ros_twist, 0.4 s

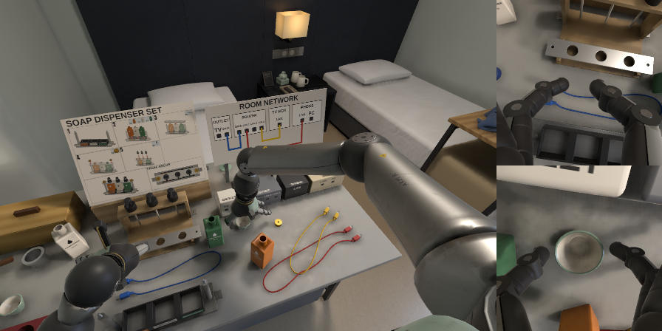R 604 -168 816, 12 3 -99, 20 -98 0, 66, tips 0 -43 145, 23 101 131, 0 41 146, -23 101 131. L 512 174 966, 65 5 -76, 10 -100 2, 22, tips 0 21 145, 23 -102 130, 0 -19 147, -23 -102 130. Base. Camera 134 -27 1541, 70 -24 -68, -33 -95 0

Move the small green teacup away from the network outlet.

right_twist: {linear: {x: 0.001, y: -0.001, z: -0.010}, angular: {x: 0.00, y: 0.00, z: 0.00}}
right_gripper: {position: 0.067}
right_thumb: {thumb_x: 0.000, thumb_y: 0.000, thumb_z: 0.000}
right_index: {index_x: 0.000, index_y: 0.000, index_z: 0.000}
right_middle: {middle_x: 0.000, middle_y: 0.000, middle_z: 0.000}
right_ring: {ring_x: 0.000, ring_y: 0.000, ring_z: 0.000}
left_twist: {linear: {x: 0.000, y: 0.000, z: 0.000}, angular: {x: 0.00, y: 0.00, z: 0.00}}
left_gripper: {position: 0.022}
left_thumb: {thumb_x: 0.000, thumb_y: 0.000, thumb_z: 0.000}
left_index: {index_x: 0.000, index_y: 0.000, index_z: 0.000}
left_middle: {middle_x: 0.000, middle_y: 0.000, middle_z: 0.000}
left_ring: {ring_x: 0.000, ring_y: 0.000, ring_z: 0.000}
cmd_vel: {linear: {x: 0.000, y: 0.000}, angular: {z: 0.000}}
